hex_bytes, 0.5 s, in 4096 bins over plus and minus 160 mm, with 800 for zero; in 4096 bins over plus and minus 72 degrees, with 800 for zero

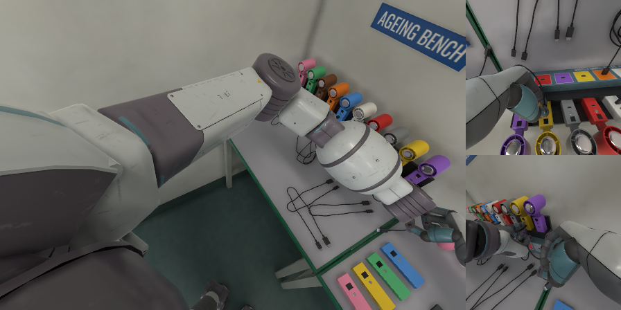R 551 635 199, -48 71 52, 74 0 68, 0, tips 25 46 133, 32 62 135, 9 56 79. L 555 613 360, 59 8 81, -11 -98 17, 0, tips 20 -44 153, 25 -68 155, 9 -56 79. Base. Camera 743, 0 82 57, 100 0 0

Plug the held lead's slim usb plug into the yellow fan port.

800800800800800800FF4800800800800800800800800800800800800800800800E7080888F7FE7E57507FD80080E833800800800
